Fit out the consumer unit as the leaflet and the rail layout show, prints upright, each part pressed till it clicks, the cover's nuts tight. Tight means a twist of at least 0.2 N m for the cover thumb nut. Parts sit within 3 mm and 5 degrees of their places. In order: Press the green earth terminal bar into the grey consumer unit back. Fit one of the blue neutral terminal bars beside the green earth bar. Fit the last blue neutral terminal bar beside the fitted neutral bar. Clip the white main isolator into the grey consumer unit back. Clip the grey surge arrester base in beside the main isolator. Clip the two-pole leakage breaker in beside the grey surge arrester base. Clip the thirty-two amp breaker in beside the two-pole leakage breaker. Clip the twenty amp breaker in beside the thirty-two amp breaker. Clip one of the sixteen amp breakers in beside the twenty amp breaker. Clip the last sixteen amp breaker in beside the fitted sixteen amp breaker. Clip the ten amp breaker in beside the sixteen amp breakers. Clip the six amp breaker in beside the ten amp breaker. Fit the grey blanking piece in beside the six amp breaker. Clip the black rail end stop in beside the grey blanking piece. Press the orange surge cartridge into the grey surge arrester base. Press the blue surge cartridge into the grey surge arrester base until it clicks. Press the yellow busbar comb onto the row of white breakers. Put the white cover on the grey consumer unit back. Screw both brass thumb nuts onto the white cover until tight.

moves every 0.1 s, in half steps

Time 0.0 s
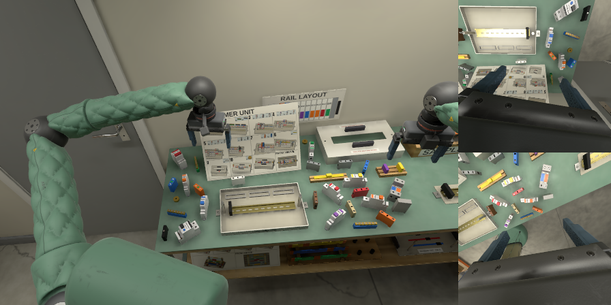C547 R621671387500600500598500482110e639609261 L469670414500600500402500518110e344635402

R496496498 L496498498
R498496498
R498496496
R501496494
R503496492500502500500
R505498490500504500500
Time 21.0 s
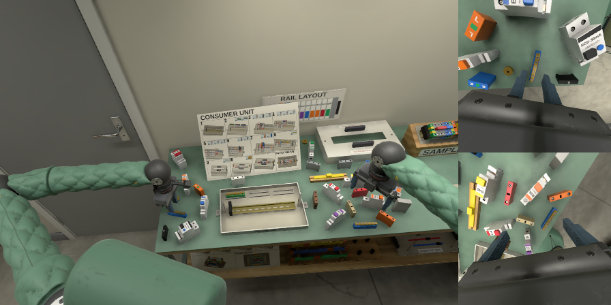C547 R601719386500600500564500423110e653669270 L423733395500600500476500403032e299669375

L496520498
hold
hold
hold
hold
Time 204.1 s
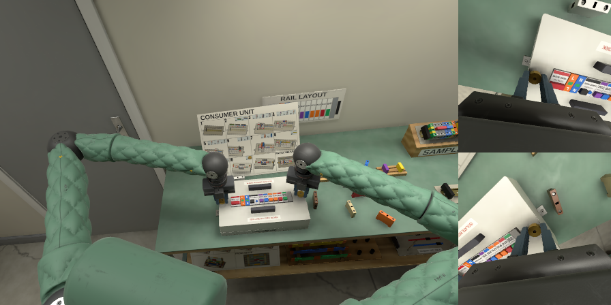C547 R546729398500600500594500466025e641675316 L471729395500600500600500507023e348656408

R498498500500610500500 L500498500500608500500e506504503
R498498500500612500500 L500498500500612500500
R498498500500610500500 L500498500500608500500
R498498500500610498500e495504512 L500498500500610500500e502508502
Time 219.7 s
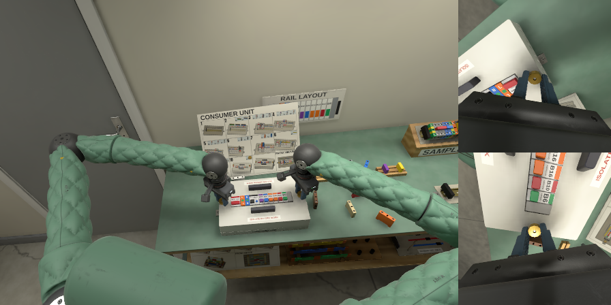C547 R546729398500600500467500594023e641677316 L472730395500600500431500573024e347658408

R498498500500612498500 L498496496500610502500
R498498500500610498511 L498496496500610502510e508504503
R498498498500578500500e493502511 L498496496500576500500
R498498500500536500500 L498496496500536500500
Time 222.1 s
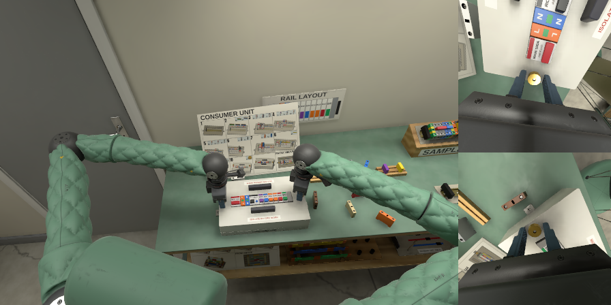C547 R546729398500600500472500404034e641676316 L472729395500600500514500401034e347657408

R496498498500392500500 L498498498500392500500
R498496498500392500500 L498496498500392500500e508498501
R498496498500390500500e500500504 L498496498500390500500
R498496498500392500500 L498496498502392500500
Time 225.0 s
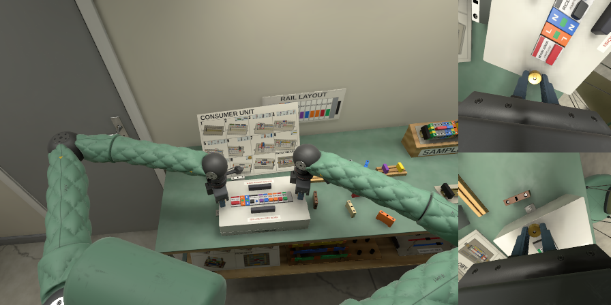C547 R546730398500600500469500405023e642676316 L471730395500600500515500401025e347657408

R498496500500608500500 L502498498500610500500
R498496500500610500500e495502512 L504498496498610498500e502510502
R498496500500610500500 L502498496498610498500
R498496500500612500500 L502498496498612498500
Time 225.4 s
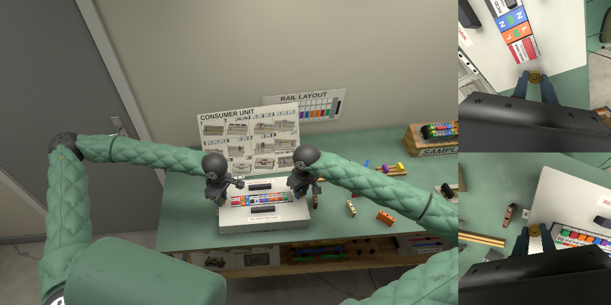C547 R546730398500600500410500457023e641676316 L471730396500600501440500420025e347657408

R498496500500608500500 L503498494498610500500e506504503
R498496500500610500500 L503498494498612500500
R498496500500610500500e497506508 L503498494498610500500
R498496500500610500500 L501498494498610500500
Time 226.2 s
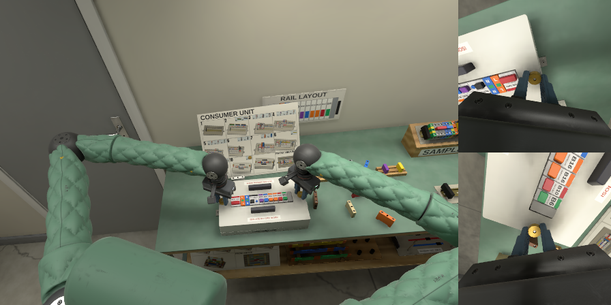C547 R546730398500600500440500580023e641677316 L471730395500600500410500544023e347658408

hold
hold
L500498496500542500500
L500498496500574500500
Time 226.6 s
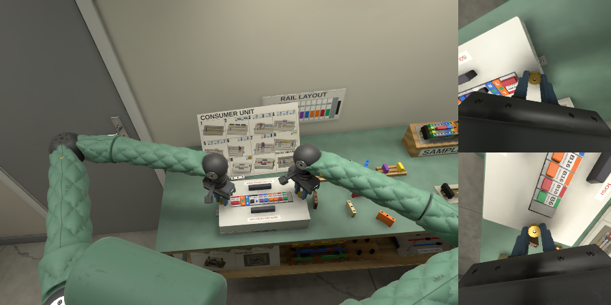C547 R546730398500600499441500581023e641677316 L471730395500600500416499554023e348658408

L500498496500556500500
L500498496498526500500
hold
L500498496500506498500
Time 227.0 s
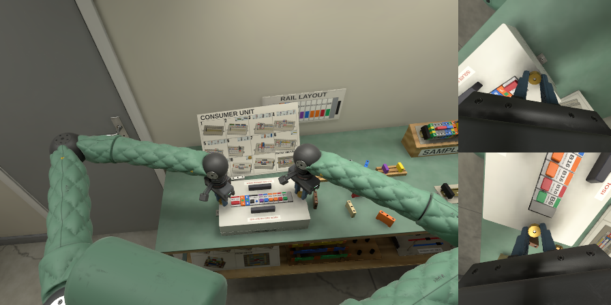C547 R546730398499600499442500581023e641677316 L471730395499600500430500572023e348658408

hold
hold
R498496498502502498522 L500498496500504500522
hold
hold
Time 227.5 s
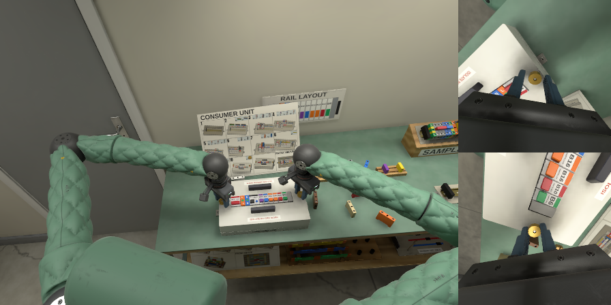C547 R546730398500600500442500581027e641677316 L472730395499600500431499573045e348659408

R498496498500502500500
L496496498500502498500
R496496500
R496494500 L498496500
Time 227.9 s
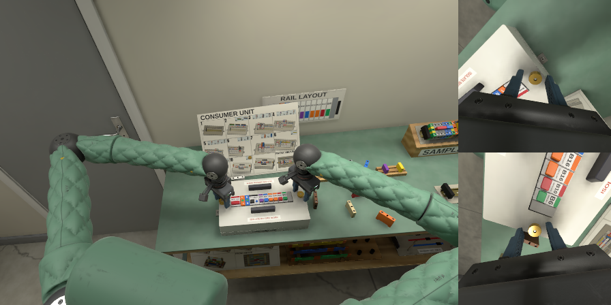C547 R546730398500600500442500582045e641677316 L472730395500600500432500573045e347659408

R498484498 L498486498
R500470498 L496470498e504484498
R505436492 L491436493e495466493
R513406485 L481406484e481456488
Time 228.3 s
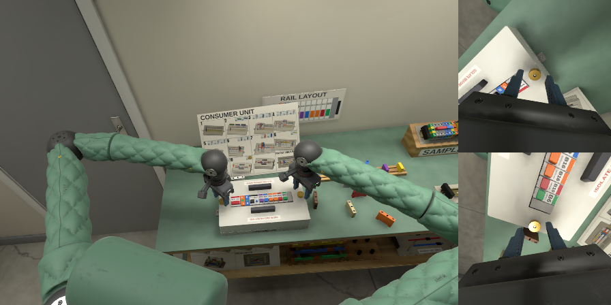C547 R547723398500600500442500582045e642675315 L471723395500600500432500573045e346654407

R537392471 L459392468e462448476
R556396457 L440398456
R563430452 L435432449
R560462458 L438464454
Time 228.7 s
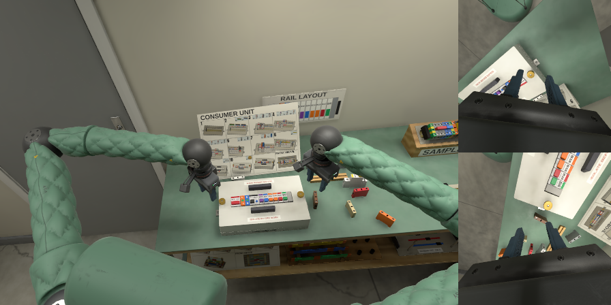C547 R558703390500600500442500582045e647667303 L461703386501600501432500573045e335644400

R543488472 L457488470
R521496486 L475496486
R507500495 L488500495
hold
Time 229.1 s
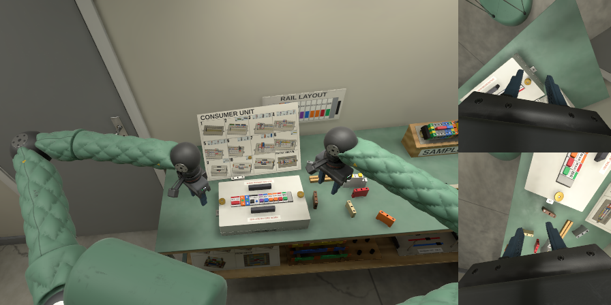C547 R564702387500600500442500582045e649667295 L455702382500600500432500573045e330644397

hold
L498496496
hold
hold
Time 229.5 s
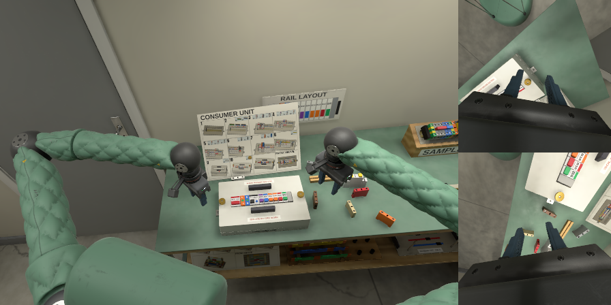C547 R564702386500600500442500582045e649667295 L455702382500600500432500573045e330644397

hold
hold
hold
hold
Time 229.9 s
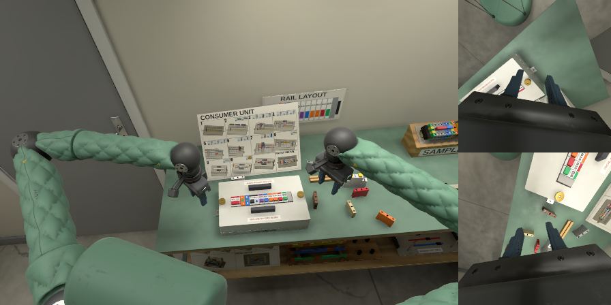C547 R564702386500600500442500582045e649667295 L455702382500600500432500573045e330644397

hold
hold
hold
hold
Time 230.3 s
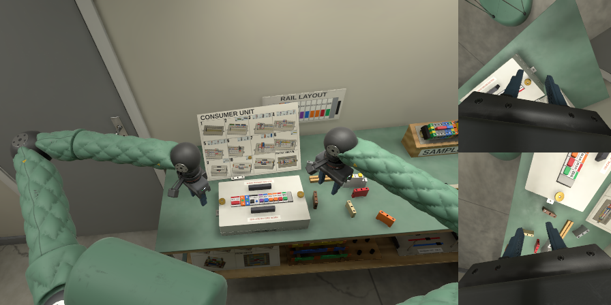C547 R564702386500600500442500582045e649667295 L455702382500600500432500573045e330644397

done
